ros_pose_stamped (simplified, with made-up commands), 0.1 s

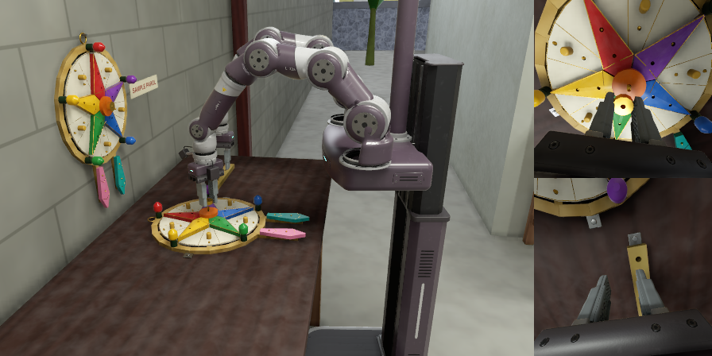R 503 -226 94, 0 1 -100, 99 -14 0, 39. L 500 64 90, 0 1 -100, -70 -71 -1, 27. Base. Camera 254 1251 642, 5 -93 -37, -100 -5 -2
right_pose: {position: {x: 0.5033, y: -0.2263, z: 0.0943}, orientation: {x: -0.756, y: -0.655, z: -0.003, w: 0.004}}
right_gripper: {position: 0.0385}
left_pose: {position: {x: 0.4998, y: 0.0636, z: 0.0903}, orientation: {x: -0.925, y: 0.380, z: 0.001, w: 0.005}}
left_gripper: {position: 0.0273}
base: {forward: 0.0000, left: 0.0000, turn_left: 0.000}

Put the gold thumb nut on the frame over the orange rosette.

right_pose: {position: {x: 0.5076, y: -0.2413, z: 0.0931}, orientation: {x: -0.756, y: -0.655, z: -0.001, w: -0.001}}
left_pose: {position: {x: 0.5031, y: 0.0486, z: 0.0905}, orientation: {x: -0.945, y: 0.327, z: 0.001, w: 0.002}}
left_gripper: {position: 0.0214}
base: {forward: 0.0001, left: 0.0000, turn_left: 0.000}
